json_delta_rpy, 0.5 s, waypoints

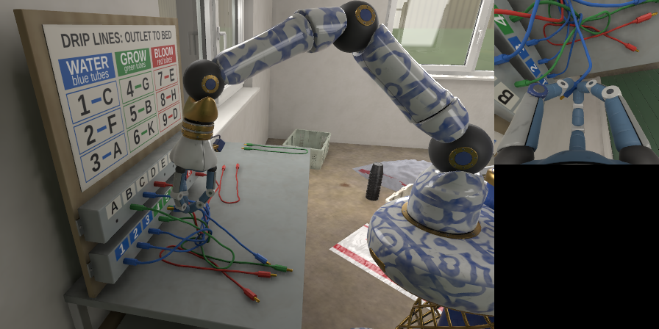R 628 -42 192, 19 5 -98, -38 93 -3, 5, tips 0 -14 147, 5 7 145, -6 7 144. Base. Camera 608 530 529, -16 -90 -40, -98 18 0

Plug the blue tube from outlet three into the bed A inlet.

{"arm": {"position": {"x": 38.1, "y": 29.6, "z": 5.8}, "rotation": {"roll": -0.5, "pitch": 0.7, "yaw": 13.8}, "grip": 0.07, "thumb": {"thumb_x": 0.0, "thumb_y": 22.0, "thumb_z": -13.0}, "index": {"index_x": -20.0, "index_y": -15.2, "index_z": -17.0}, "middle": {"middle_x": 19.1, "middle_y": -15.1, "middle_z": -16.1}}}
